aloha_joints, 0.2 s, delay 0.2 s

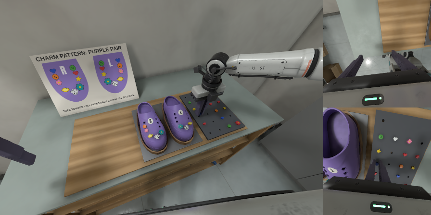R joints 98 43 -114 94 -86 72 36, 493 -242 868, 1 -1 -100, 22 -98 1, 13. L joints 107 94 -85 135 -75 106 -124, 272 368 1022, 0 0 -100, 22 -97 0, 110. Torso joints 369. Base. Head -7 49. Camera 147 -10 1334, 65 -8 -76, -12 -99 0
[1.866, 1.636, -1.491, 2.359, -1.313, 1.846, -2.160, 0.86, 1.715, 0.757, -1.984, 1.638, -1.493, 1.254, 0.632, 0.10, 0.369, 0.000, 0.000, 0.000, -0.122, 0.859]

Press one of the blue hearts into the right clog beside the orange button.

[1.864, 1.638, -1.493, 2.360, -1.316, 1.843, -2.162, 0.86, 1.872, 0.711, -1.936, 1.770, -1.490, 1.399, 0.783, 0.09, 0.369, 0.000, 0.000, 0.000, -0.123, 0.859]
